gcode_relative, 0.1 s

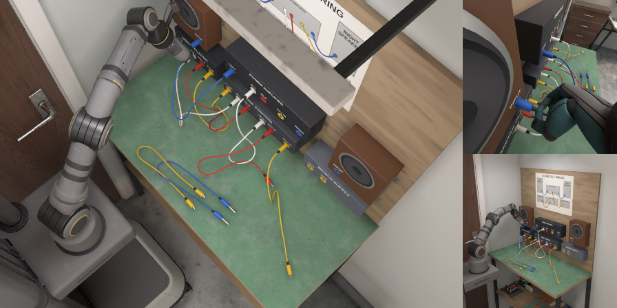R 605 150 230, 50 31 -80, -8 -91 -41, 0, tips 14 35 89, 16 42 91, 5 38 52. Base. Camera 93 -593 1593, 26 28 -92, 74 -68 0

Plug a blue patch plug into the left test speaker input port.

G91 G1 X-3.3 Y0.4 Z-0.2
M100 (base) 0.4 0.1 0.0
